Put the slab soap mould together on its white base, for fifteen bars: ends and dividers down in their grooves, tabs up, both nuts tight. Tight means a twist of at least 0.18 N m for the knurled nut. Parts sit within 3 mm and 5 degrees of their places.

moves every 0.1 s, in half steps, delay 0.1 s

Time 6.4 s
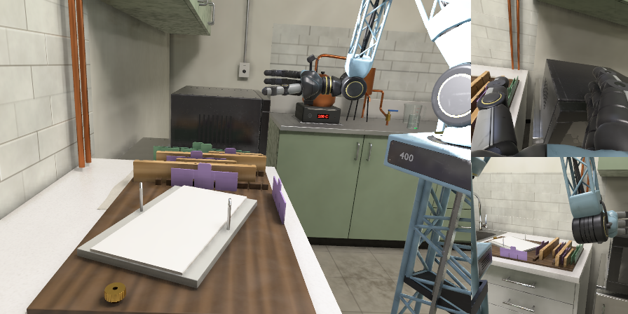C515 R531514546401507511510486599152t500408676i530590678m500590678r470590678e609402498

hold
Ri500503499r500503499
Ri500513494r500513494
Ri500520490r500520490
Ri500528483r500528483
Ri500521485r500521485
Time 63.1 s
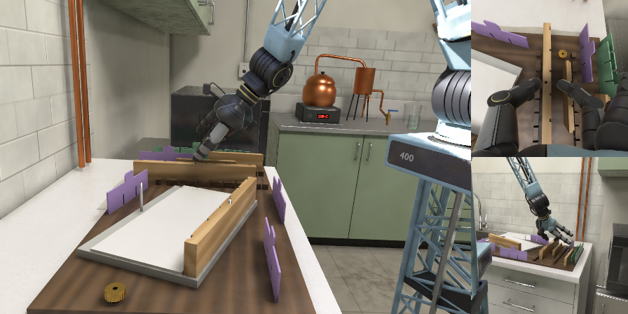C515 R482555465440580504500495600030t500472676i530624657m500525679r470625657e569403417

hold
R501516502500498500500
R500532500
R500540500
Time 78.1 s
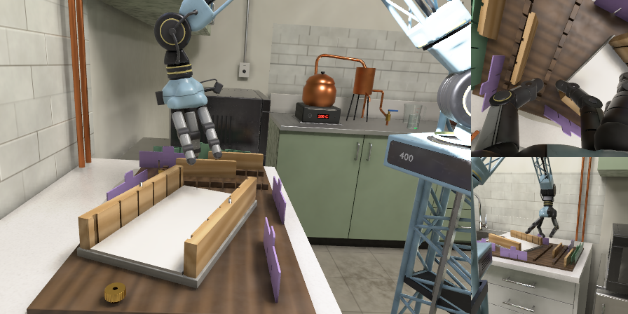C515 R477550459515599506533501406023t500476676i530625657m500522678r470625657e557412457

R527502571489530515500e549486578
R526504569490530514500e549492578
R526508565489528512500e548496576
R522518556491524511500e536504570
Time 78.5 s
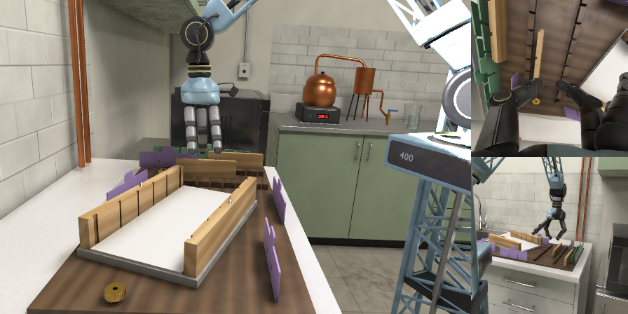C515 R482551472506600497513497401023t500476676i530625657m500522678r470625657e567409471

R515534539493516507500e518514561
R507536517e504518544
R501522504498502501500e499512523
hold
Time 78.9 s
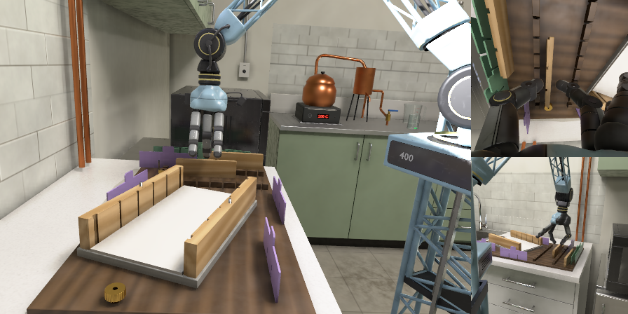C515 R485557479501600493504493400023t500476676i530625657m500522678r470625657e571411483

hold
hold
R500514500501500502500e496508512
R500528500e493518525
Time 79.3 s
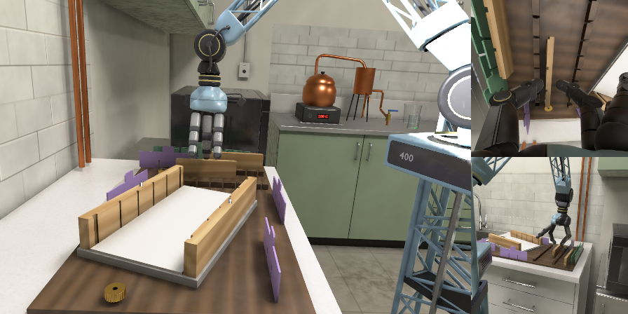C515 R485558479500600493504493400023t500476676i530625657m500522678r470625657e571412485

R500536500501500502500e489522527
R499530498e490520521
R501518497e495512513
Re499504506
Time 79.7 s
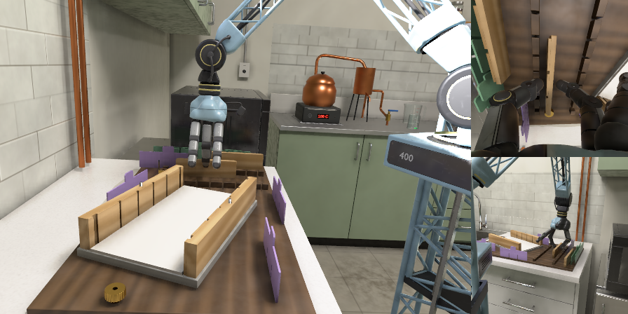C515 R485563479500600494504494400023t500476676i530625657m500522678r470625657e569415489

hold
Rt500501500m500499500
Rt500504500m500495500
hold
Rt500504500m500495500
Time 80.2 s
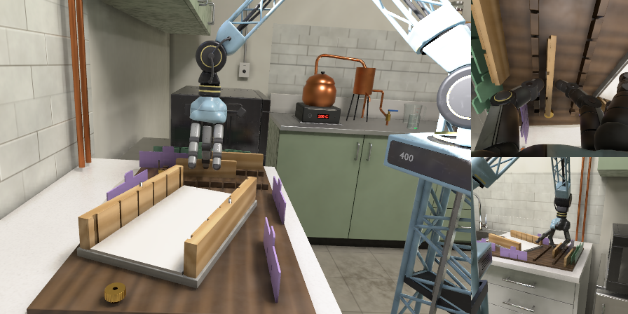C515 R485564479499600494504494400018t500478676i530625657m500520678r470625657e569416489

Rt500504500m500495500
Rt500504500m500495500
Rt500504500m500495500
Rt500503499i500499501m500494498r500499501
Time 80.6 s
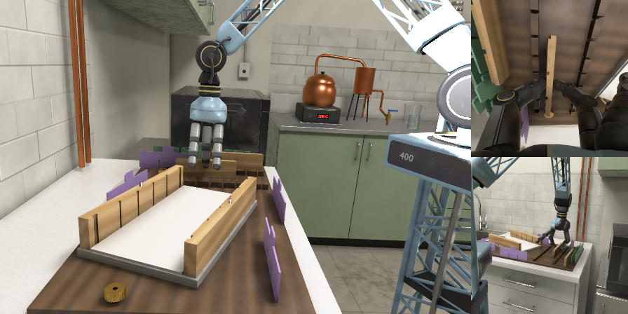C515 R485564479499600494504494400009t500482676i530625657m500515679r470625657e569416489

Rt500512495i500495505m500481491r500494505
Rt500520490i500493506m500469482r500493506
R500498500t500523489i500493506m500466480r500492506
R500492500i500492506m500466481r500492506e505498504
R500484500i500492506r500492506e511498512
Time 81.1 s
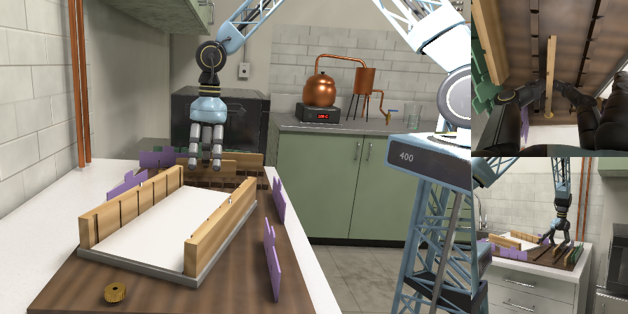C515 R485564479500600494504494400005t500484675i530619662m500512677r470618662e569416489

R500474500i500492506r500492505e518498519
R500466500i500492505r500492505e524498525
R500452500i500492505r500492505e532498529
R501444502i500494504r500492505e538498534
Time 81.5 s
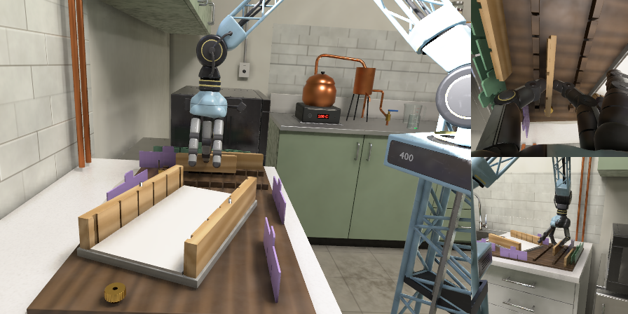C515 R485559479499600494504494400005t500484675i530609669m500513677r470608669e573415493

R501446502i500494504r500492505e536500534
R500458500500500500500i500496502r500493504e526504531
R499478498i500499500e514504520
R500492500
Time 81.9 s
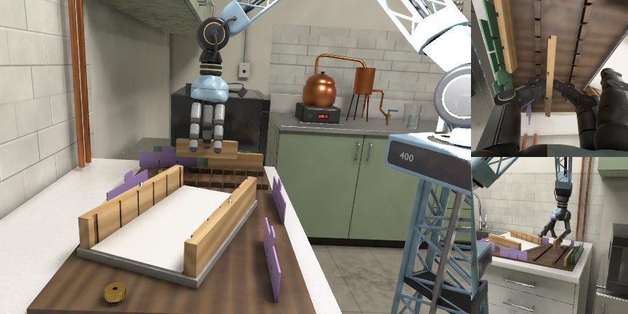C515 R485549479499600494504494400005t500484675i530602674m500512677r470599675e580415499

Ri500498501r500499500
hold
hold
R500480493i500498501r500498500
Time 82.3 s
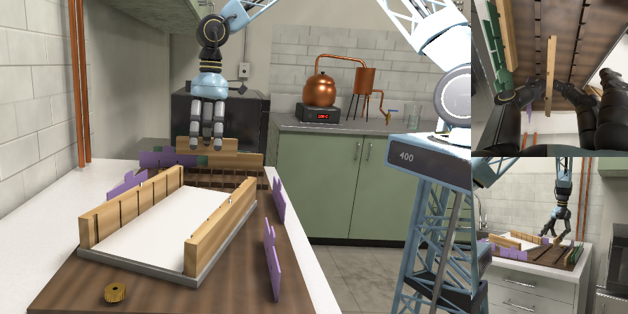C515 R485548479499600494504494400005t500484675i530600674m500512677r470596676e580415500

R496462481500502500500
R493460451500504500500
R490476422500506500500
R486492400500508500500
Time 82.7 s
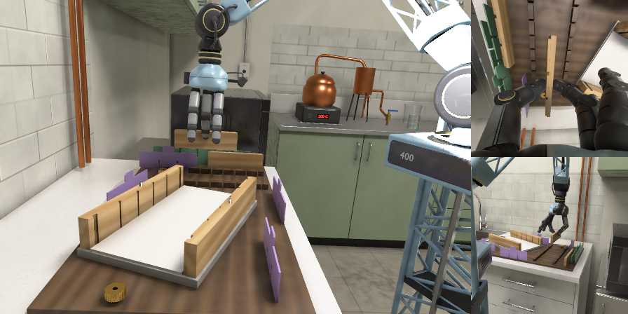C515 R484542473499600494502494400005t500484675i530599675m500512677r470594676e581412497

R485498391500510500500
R486498388499510498500e464504469
R486498388499510498500e463512482
R485500391500510500500e463512475
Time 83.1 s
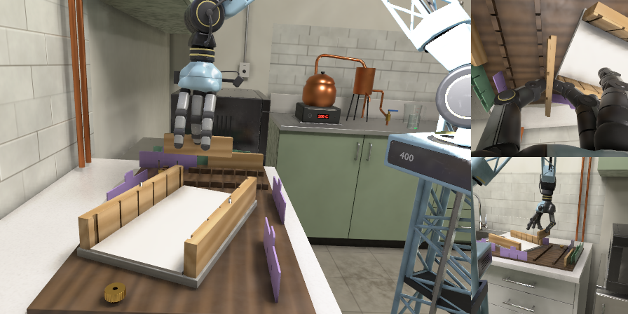C515 R481541451499600494495494400005t500484675i530599675m500513677r470594676e575411488

R484500389498510501500
R485498387498510501500
R486498388498510501500
R485500391500510500500
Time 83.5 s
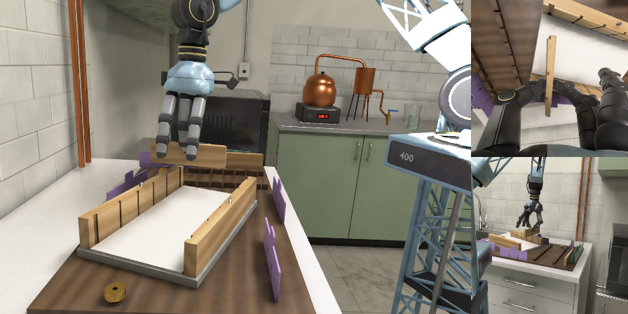C515 R478542429499600494488494401005t500484675i530599675m500512677r470594676e567412480

R486500388500510500500
R484500389498510501500
R486498388498510501500
R487498390498510501500
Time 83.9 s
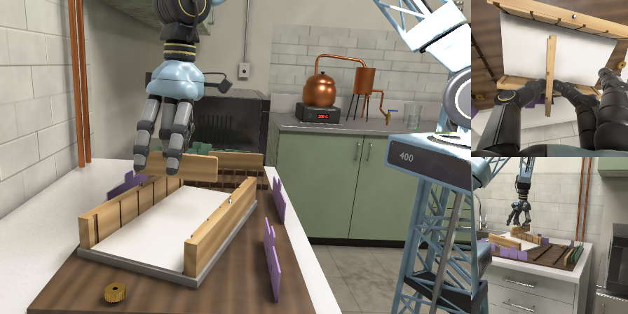C515 R475542406498600494481494402005t500484675i530599675m500512677r470594676e559414468

R486498388498510501500
R484500389498508501500e462520441
R485500391500510500500e462522441
R486500400500510500500
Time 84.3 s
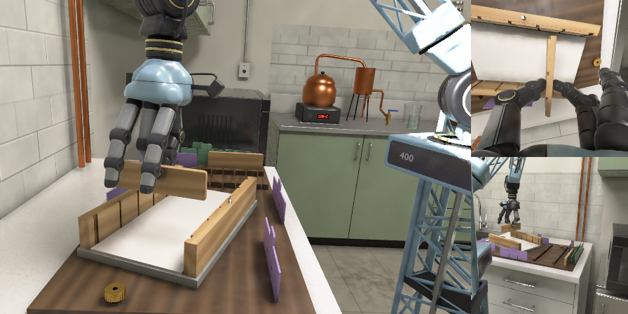C515 R471542384498600494474493404005t500484675i530599675m500513677r470594676e551417455

R488500409498508501500
R491504431498504501500
R494510453498504501500
R497508478
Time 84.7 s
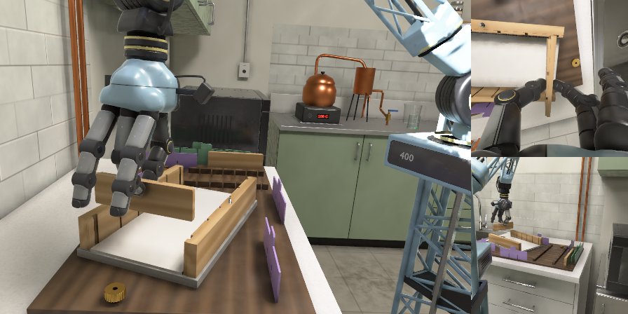C515 R469542367498600494469493405005t500484675i530599675m500513677r470594676e545421445

R500502493
hold
hold
hold
R502508499
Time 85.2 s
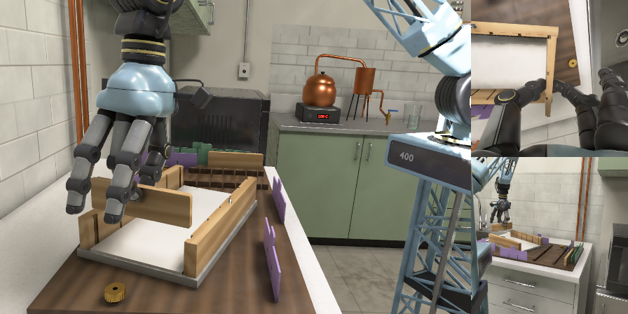C515 R469543365498600493468493405005t500484675i530599675m500513677r470594676e544422443

R502514499
R502518499501500502500
R500512500
R503510501
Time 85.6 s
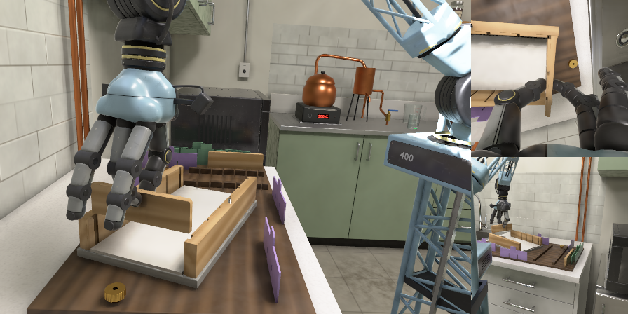C515 R469545365497600493468493405005t500484675i530599675m500513677r470594676e543422442

R501510502
R500512500
R500510500
R498508501
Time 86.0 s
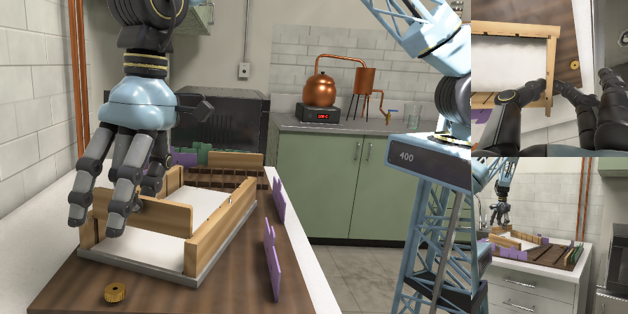C515 R469548365497600494468493405005t500484675i530599675m500513677r470594676e543423442

hold
hold
R500498500
hold
hold
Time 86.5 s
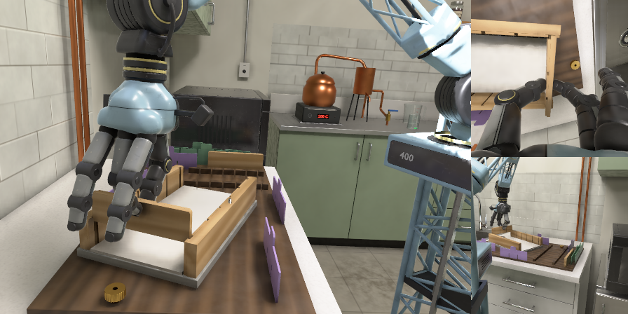C515 R469549365497600494468493405005t500484675i530599675m500513677r470594676e542424442

R500518500
R502534499
R502546499
R500540500497500499500
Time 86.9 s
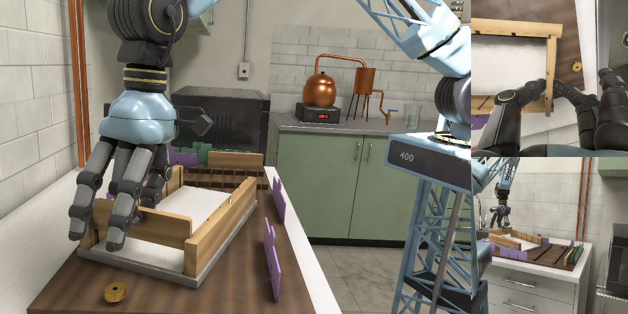C515 R469553365497600494468493405005t500484675i530599675m500513677r470594676e541425441

R502532499
R501522502
R502510499
hold
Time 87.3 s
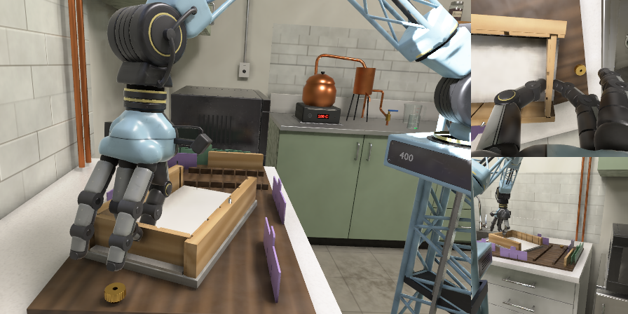C515 R469559365497600493468492406005t500484675i530599675m500513677r470594676e539428441

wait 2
R500502500t500511495i500499500m500482492
Rt500501500i500499500m500499500
Rt500499500i500501500m500501500
Ri500501500
Rt500499500
Rt500499500i500501499m500501500r500502499
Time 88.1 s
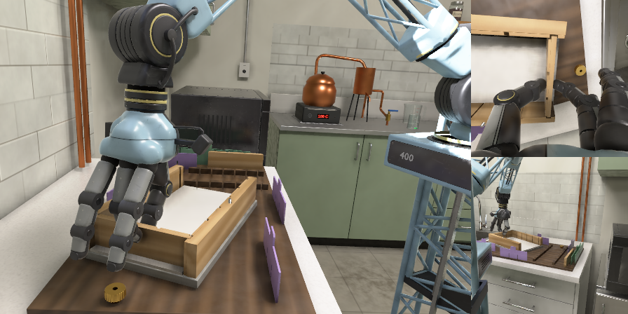C515 R469559365497600492468492406009t500482675i530599675m500515678r470594676e539428441

Rt500495500i500503498m500505500r500504498
Rt500493500i500514491m500508500r500514493
Ri500516490m500506500r500522488
Rt500497500i500516489r500520488
